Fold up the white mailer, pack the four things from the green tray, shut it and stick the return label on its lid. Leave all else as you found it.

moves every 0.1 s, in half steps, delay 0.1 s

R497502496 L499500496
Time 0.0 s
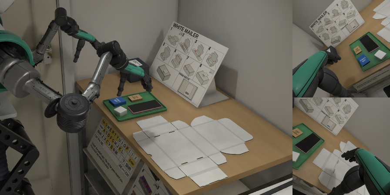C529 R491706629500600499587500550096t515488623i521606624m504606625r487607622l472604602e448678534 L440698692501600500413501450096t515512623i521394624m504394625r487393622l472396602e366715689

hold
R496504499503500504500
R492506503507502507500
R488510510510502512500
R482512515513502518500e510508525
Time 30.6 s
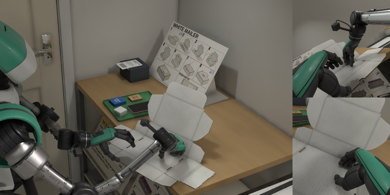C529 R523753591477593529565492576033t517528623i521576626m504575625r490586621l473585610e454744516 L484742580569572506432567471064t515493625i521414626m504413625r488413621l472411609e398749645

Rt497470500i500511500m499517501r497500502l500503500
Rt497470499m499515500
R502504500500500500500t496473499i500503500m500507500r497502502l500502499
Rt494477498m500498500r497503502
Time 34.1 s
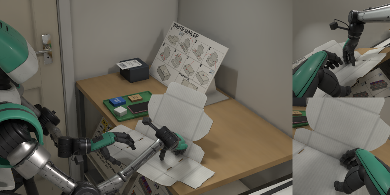C529 R524753591476593528564493576056t511516624i521587626m505588625r487577621l473588610e455743517 L485744578571569512437571470064t515493625i521414626m504413625r488413621l472411609e399750641

R493514495499500504500t504490500r500503500 L497504496
R489526496497500507500t502491500r500505500 L497506494502500498500
R487534496t501493499r500505501 L499520482507492491500
R489536498t500493499r499506501 L502544465514480477500
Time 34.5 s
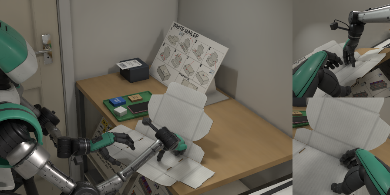C529 R523753590475593528565494576064t516509625i521587626m505588625r488580621l473588610e455743516 L484744577573567514438573470064t515493625i521414626m504413625r488413621l472411609e399751639

R492536499497500507500r499507501 L517552467517478471500
Rt499491500r499507501 L540540497513484480500
R494536503t498491500r499507502 L551526526507492491500
R494536503t497491500r499508502 L546514533e516488510
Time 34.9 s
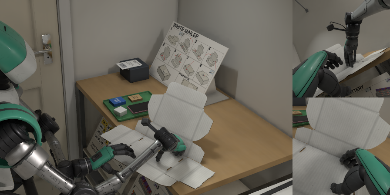C529 R522753589475593529565494576064t517508624i521587626m505588625r488583620l473588609e455743516 L488751573579553530454584471064t515493625i521414626m504413625r488413621l472411609e401751630

Rr498509502 L530498523496502503500e517484519
Rt497491499r498511502 L512474510489506508500e514484524
Rt496490499r498512502 L503462506480510515500e511484531
Rr498513502 L506466511469516523500e506488537
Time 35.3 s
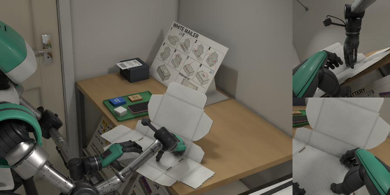C529 R522753589476593528565494575066t517507624i521587626m505588625r488582620l473588609e455743516 L494749578579556526452582468064t515493625i521414626m504413625r488413621l472411609e405747635

R494538503t495491499r498514502 L513474518462518527500e498494537
Rr497515501 L516480522460514529500t500497500e493498530
Rt494492499r497516501 L516484526462512529500t499495500e493498521
Rr497516501 L517488528461510531500t499493500e495498519
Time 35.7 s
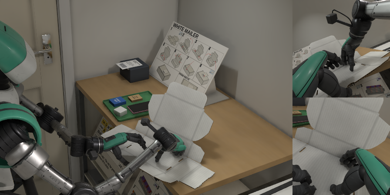C529 R522753589476593529566494575068t517505624i521587626m505588625r488585621l473589609e455743516 L496744580567574499433560456068t516497624i521414626m504413625r488413621l472411609e403747641

R496538503r497514500 L517492528461508531500t499492500
Rt494493500 L519496529461506533500t499492500
Rt493493500 L517500532463506535500t499492500
Rt493494499r497504500 L518506534466504536500t498491500e511488506
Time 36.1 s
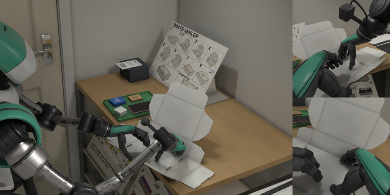C529 R522753590475593528565495576068t517505624i521587626m505588625r487597621l473589609e455743516 L498742584548583472420528447067t516496624i521414626m504413625r488413621l472411609e403747643

Rt492494499r497501501 L516510532470500540500e525470516
Rr497499501 L515514530477500544500t497491500e537460516
Rt491494499r498497501 L515516530482500550500t496492500e543450515
Rr498496501 L516518526484502551500t496492500e547440514
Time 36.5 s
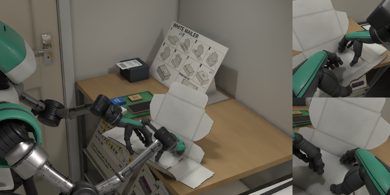C529 R522753590475593528565495576067t517505625i521587626m505588625r487597621l473589609e455743516 L499743588526586455416497446065t517494624i521414626m504413625r488413621l472411609e407742645

Rr498494501 L514514520489502540500t495492500e538444512
Rt490495498r498492501 L509510515495500521500
R496538499497498505500t490496498r499491501 Lt495493499
Rr499490501
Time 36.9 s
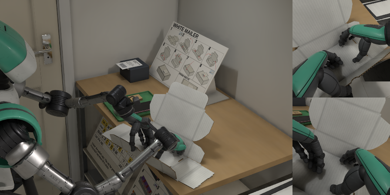C529 R522753590475593529565494576069t517504624i521587626m505588625r487596621l473589609e455743516 L500745591502585447420470448062t516491625i521414626m504413625r488413621l472411609e414732647

Rt490498499r499488502
Rt489499499r500487501 Lt496496500
Rt489501499r500485501 L505512505501502504500t496498500i500499500m500499500r500499500l500499500
Rt489502499r500484501 L508518509501504508500t497500500i500497500m500498500r500498500l500498499
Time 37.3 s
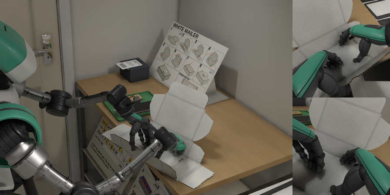C529 R522753590476593529565494576070t517503623i521587626m505588625r486596621l473589609e455743516 L500745591501585448420469448061t514490624i521414626m504413625r488413621l472411609e414732647

Rt489503500r500483501 L511528514500506514500
Rt489504500r501482501 L511534516499508520500t498499500
R497534496t489505500r501481501 L513536516499510520500
R501518494497496507500t489505499r500482500 L508536513500506514500r498497501
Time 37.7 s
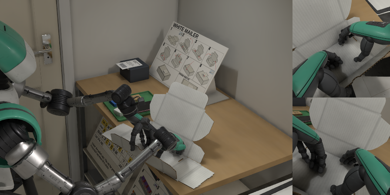C529 R522753590475593529565494576068t516504624i521587626m505588625r487593621l473589609e455743516 L500746592492584447421463452069t515496624i521411626m504412625r489414621l473412610e416730646

R504492489497494507500r500483500 Lt497494501
R512454486497492505500t494503499 Lr497493501
R515412483499492504500t505499501r500501500 Lt497492501m499496501r497491501
R520406474493498509500t508497502r500511500 Lt497490501r496489501
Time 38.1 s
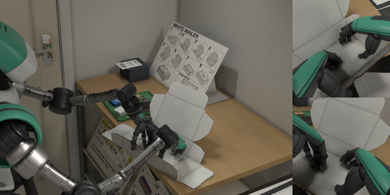C529 R523745588472592526562497579063t506509623i521587626m505588625r488575622l473589609e460737517 L501747593487584448421459454071t515500624i521411626m504415625r489418620l473412610e418728645

R525422467489506516500t508497501r500512500 Lt497489501m499494501r496488501
R528450463484514523500r500508500 Lt498493501i500499500m500498501r496490502l499498499
R526476459482518525500t502497500i500503500m499503500r500506500l500503499 Lt500493501i500502500m500501501r498499501l499503500
R515500443489528528500t501491500i500508500m499508500r500510500l500508497 L501534508501500506500t501489500i500504500m500503500r498500501l499503499
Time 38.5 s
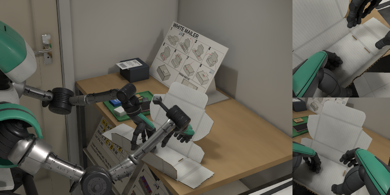C529 R527730581463591521565509575066t514506624i521587626m505588625r488587622l473589609e466727518 L501747592487584448421460455070t515498624i521411626m504414625r489417621l473413610e417728645

R504518426499540529500t501486500i500513500m500513500r500514500l500508497 L501534508503500508500t501482500i500507500m500504500
R510536441509546529500t500484498i500511499m500516499r500513499l500510495 L499532506504500510500t500481500i500506500r498498501
R528548475519548527500t500484495i500516495m500517496r500517496l499515491 L497530505504500510500t499488500i500501500
R547552512522546523500t500485493i500517492m500516494r500516493l499518488 L497528505502500510500t499498500i500498500m500498500l500499500
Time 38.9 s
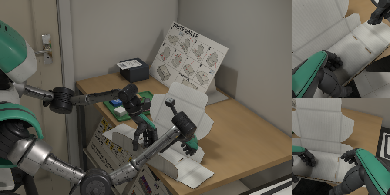C529 R530733568451580535581527552096t515490624i521601625m504604625r488603621l473599605e464730512 L502748593484585450421459455055t516488624i521418626m504419625r489422620l472416609e419727644

R557552537521540519500t500484491i500519488m500516490r500515492l498519485 L497528505502500510500t499503500i500496500m500497500
R562540556513524514500t499483488i500515489m500518487r500513491l497516484 L497528505502500510500t499503501i500496500
R562526567506510509500t499487490i500513489r500514489l498510489 L495528505502500510500t500502500m499496501
R532516559505496505500t500493493m500508493 L495526505501500508500t500501500i500497500
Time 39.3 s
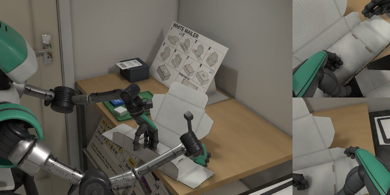C529 R542742577452567556587533536096t515471613i521624612m504626612r487623611l471620590e467726522 L502748593481586452422457455062t515494625i521415626m505420624r489422620l472415609e420725643

R497514543507488505500r500506495 L495528505501500508500m499495501
R478508528507490503500t501498497m500501499l499503496 Lt500500501i500497500
R475504518507494503500l499503496
R472504517507494503500 Lt500499500i500497500
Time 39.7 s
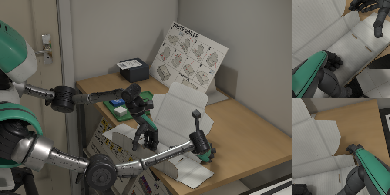C529 R541744585446562556584535542096t515464606i521629607m504631608r487631605l470622587e467726525 L502748593480586453421457455065t515497625i521414626m505419624r489422620l472415609e420725643

R470502515509494503500
R469502511509494505500 Lt500494500i500499500m500496501
R469502507509494505500 Lt500496500i500498500
R465504506511492506500l499502497 Lt500497500
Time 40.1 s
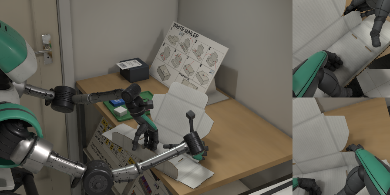C529 R535743587442558558581534547096t515464606i521629607m504631608r487633603l470624585e464731524 L502748593480586453422457455065t515497624i521415626m504419624r489422620l472415609e420725643

R462506504513492508500l500501499 Lt500498500i500497500
R467506497515494506500 Lt500499500
R472504489513496504500l500502497 Li500496500
R480508489512496498500i500497503l500501499
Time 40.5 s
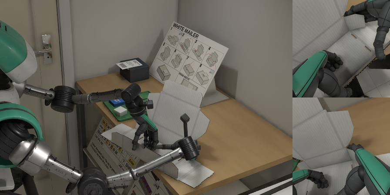C529 R528742586439550561579531553096t515464606i521632605m504631608r487631604l470625584e460738522 L502748593480586453422457455065t515497624i521415625m504420624r489423620l472415609e420725643

R491514495511496492500
R496516501510496488500i501496503m500498501l500501499
R498518500508496485500i501496503m500497501 Lt500499500
R498518500508496485500i501496503
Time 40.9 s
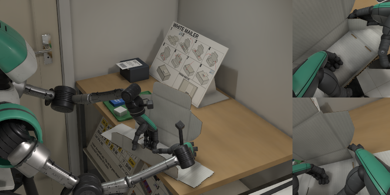C529 R526744585442550564580521556096t515464606i521631606m504631608r487631604l469625583e456742521 L502748593480586453422457455065t515498624i521415625m504420624r488423621l472415609e420725643

R498518500508496487500
R498514502505498491500i500496503m501499501 Lm500495501
Rt496501501m500500501
Rt494501501i501497502m500501500
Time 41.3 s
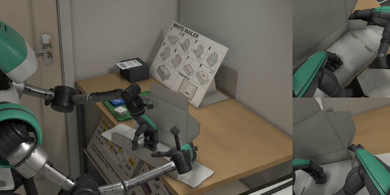C529 R526746585445551566580513558096t520463605i520630607m504630608r487631604l469625583e455743520 L502748593480586453422457455066t516498624i521415625m504419624r488423621l472415609e420725643

Rt493501501
Rt492501501
R499516504505498495500t491501501i502498502l500499501
R498518502507498491500t490502501 L498524502r499495501
R499520504t489502500 L498506502501500504500i500495500m500494501r499493501l500498500e501490508
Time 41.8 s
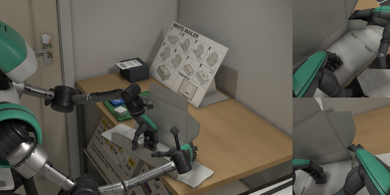C529 R526746584445551566580512558096t520463606i520629607m504630608r487631604l469625583e455743520 L502748593480586453422457455066t516498624i521415625m504419624r488423620l472415609e420725643

R501518504503500495500i502498501 L496482501500498498500t499497500i500497500m500493501r499491501l501499501e504478522
Rt486502500l500501499 L494444503502496488500t499503501i500494500m500489501r499488500l500491498e503464540
R499518504t485502501 L487414506505496479500t500500501i500499500m500496500r500493500l500495499e500456551
Rt484503501i501500500 L468420526505494471500t500505500i500494500m500493500r500491500l500492497e480470572
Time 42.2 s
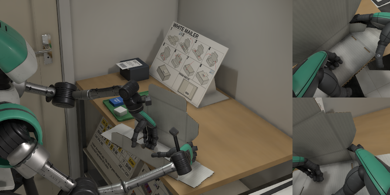C529 R526746584446552566581510558096t522463606i522628608m504630608r487631604l469625583e455744520 L501739594487588454420463453074t515499625i521409626m504409625r487411621l472410608e420718651

Rt482503500 L447442547502492465500t500509500i500491500m500490500r500490500l500491496e452498589
Rt481503500l500499501 L437468570497490468500t500514498i500486498m500485500r500487500l500488494e430522593
Rt482503500i500501500 L432492580494488475500t500516495i500485495m500483497r500484497l500486492e415534585
L433506586490484477500t500516493i500484492m500484494r500482493l500485490e400536580
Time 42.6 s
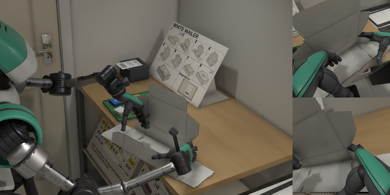C529 R526747585446552566581509558096t508464606i523629608m504630608r487631604l469625583e454744520 L490727605512588455417484447096t515510624i521396625m504396625r487398622l472398603e406722670

Rt496502500i499500500 L435514586486482478500t502517490i500483489m500487491r500483490l499485488
Rt499501501 L452534579478478477500t498517488i500486489m500484487r500485489l497486486
Rt501501501 L475552571472472476500t499513489i500487489m500489491
Rt503500501 L502558546473474482500m500490492r500491493l498494493
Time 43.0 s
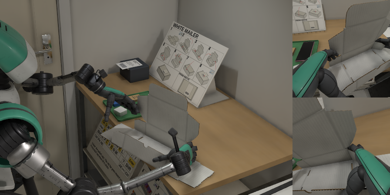C529 R526747585447553566581508559096t506465606i521630607m504630608r487631604l469625583e454744520 L479731622535578447424490436096t515531612i521377612m504377613r487376610l471379589e380730682

Rt504500500i499500500 L517552519476480488500t501504496
Rt504500500 L517534505485488494500m500497498
Rt503500500
Rt502501501 L500504502500498500500
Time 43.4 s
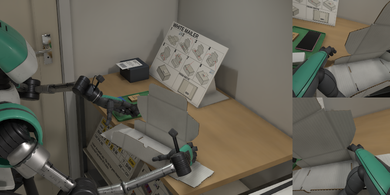C529 R526747584446552566580508559096t513464606i521630607m504630608r487631604l469625583e454744520 L482739626547566442431486429096t515536607i521371607m504370608r487370605l469375584e375735680

hold
Rt501501501
Ri501500500 L497498496502502502500t500497503i500503503m500503503r500503503l501503504
L488480492512506508500t500491508i500509508m500509508r500509507l503508509
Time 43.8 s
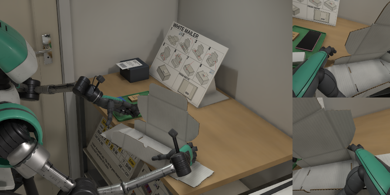C529 R526747585446552566580508559096t515464606i521630607m504630608r487631604l469625583e454744520 L482739626547566442432486428096t515536607i521371607m504370608r487370605l469375583e375735680

L483460481523512514500t500488510i500511510m500512510r500512510l503510511
Rr500499501 L487442458535522525500t500489507i500511509m500513509r500512509l502511510e592450493
R498508502 L501440435538528530500t500492504i500513508m500513508r500511508l500511509e625436471
L529462420527528530500t500495502i500514508m500513507r500512507l500511508
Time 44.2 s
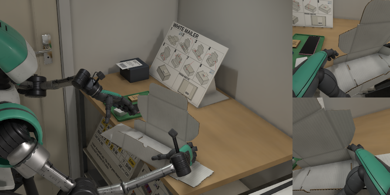C529 R526747585446552566580508559096t516464606i522630607m504630608r488631605l469625583e454744520 L479729620531582452425490435096t515524616i521383618m504384619r487383616l472387596e393726678

Ri499499500 L552492414513524528500t500497502i500513507m500512505r500512505l500510507
Rt498501500 L565520418503520532500t500497502i500512504m500512502r500512502l501510506
L565536430497516533500t500495503i500511501m500511500r500511501l500508504
Rr500500499 L548546457495510529500t500492504i500510500m500512500r500512500l500509504e548472449
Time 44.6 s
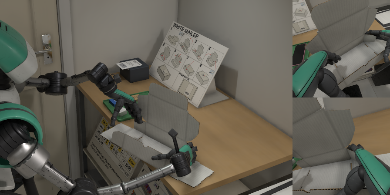C529 R526747585446552566580508559096t516463606i521630607m504630608r488630605l469625583e454744520 L489729602502590457419476447096t515519620i521400626m504400625r487399621l472401605e414719662

L528550483494504523500t500491504i500509500m500505500r500511500l500507503e525476480
Rt497502501 L514548500494500515500t500489503i500505500m500505500r500505500e509492490
Ri500500501r500501500 L507544503496500511500t500490502i500503500m500504500r500503500e501506494
L502540500497500507500t500492500
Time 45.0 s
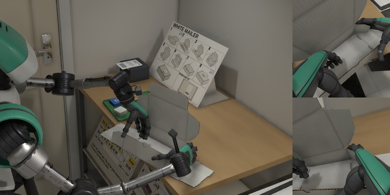C529 R526747585446552566580508559096t515463606i521630606m504630608r487630604l469625583e454744520 L494739598485587454422461451082t515507624i521410625m504409625r487410622l472409608e417716658

L500542498497500507500t500490500i500501500
Rt498501501 L500540500499500508500t500495501i500504500m500502500
R498506502500500502500 L500538500499500506500t500482501i500511500m500506500
R499500504495498509500i501498501 L500524500t500497500i500499500m499500500
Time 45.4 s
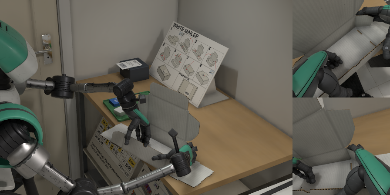C529 R526747585446552566581508559096t515464606i521631607m504630608r487631604l469625583e454745520 L495746598480586453424456452070t515497625i521412625m504411625r488411621l472409609e417719657

R499494506490496516500 L498518498498500502500t500491499i500502500m500501500
R500488510487494518500 Lt500506499i500494500m500496500
R500488510487494518500r500499500 Lm500495500r499495501
R504494510t500501501 L500516502496502503500
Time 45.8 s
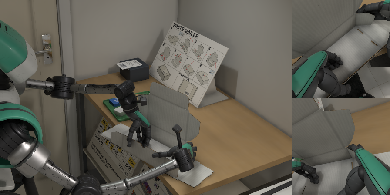C529 R525745585440551562578520559096t514464606i521630606m504631608r487631604l469625583e457741521 L495747598480586453424456452059t515489625i521415626m504415625r488416620l472409609e417719656

R508498511498500502500t501499500 L505518505t499502500m499494501r499493502
R510500512500502500500 L510518509496502503500m499493501
R512502510t501499499i500499501r500500501 L510516511t499499500r498490502
R509504507500502500500 L508516511t499498500m500491501r499486501
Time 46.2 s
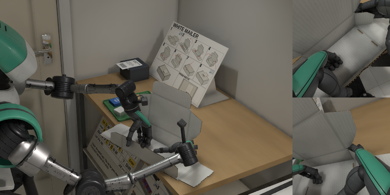C529 R527744587438550560577525559096t514464607i521629607m504631608r487630604l469625583e461737523 L496747599479586454423456453068t516498624i521412626m504416624r488419621l472409609e418718656

Lt499497500m500490501r499484501
Lm500489501r499482500
Ri500501499 Lt499496500m500488501r498481500
Lm500488501r498479500
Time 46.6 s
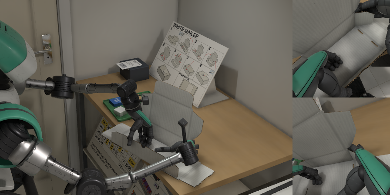C529 R528744588438550561577525558096t515464606i521629608m504631608r488631605l469625583e461737523 L497747600479586453424456453068t515497624i521412626m504415625r488418622l472409609e418718656

Lm500488501r498479499
R503506504 Lt499497500m500488501r498478499
R505508505r500500499 Lr498477498
Lm499488501r498476498
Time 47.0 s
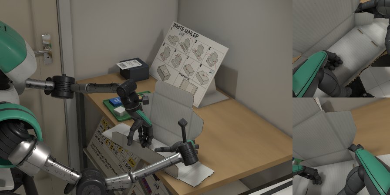C529 R528744588438550561577525558096t515464606i521630607m504631608r488631605l469625583e461737524 L497747600479586453424456453067t515495624i521412626m504412625r488416622l472409609e418718656

L503522506
Lt500498500r498476497
Lr498476497
R502508502500500500500 Lm500490501r498475497
R500512502503500495500r500500501 L503522506t500499500
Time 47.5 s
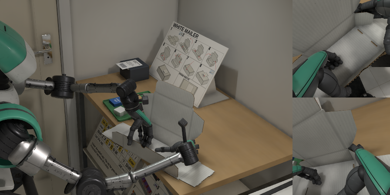C529 R528744588438550561577525558096t515464606i521630607m504631608r487631604l469625583e461737524 L497747599479586454423456453067t515494624i521412626m504411625r488414622l472409609e418718656

R500514500507500491500 L501522504r498475496
R498516500510500488500 L500522502r498475496
R498516500510500488500 L500524502m500492501
R498518500508500488500 L500524502
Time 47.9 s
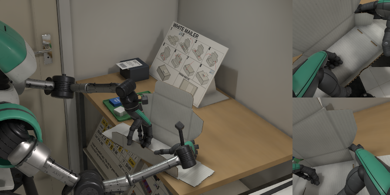C529 R527745588442551563579517559096t516463606i521630607m504631608r488631605l469625583e458740523 L496746599480586454423457453068t515494624i521412626m504409625r488410621l472409609e418718656

R498520500508500488500 L500524502t500500501m500494501
Rt493501501i501499501 Lm500495501
Rt492502501 Lm500494501r498482498
R501518506t491502502 Lt500492500i500502500m501500500r499501501l500503501
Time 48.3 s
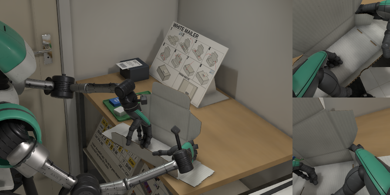C529 R527746587444552565579510560096t523462605i520630607m504631608r488631605l469625583e457742522 L496746599480587454423457452072t515496625i521412626m504407625r488407621l472409609e418718656

Rt490502502i502499501 Lt501481499i500508500m500504500r500505501
R501516506502500498500t489503502 Lt502468496i500515499m500508499r500506501
R501510506497500505500t485503502 Lt502467495i500514499m500507499
R499504504493500509500t486502501 L500520502t500481498i500504500m500502500
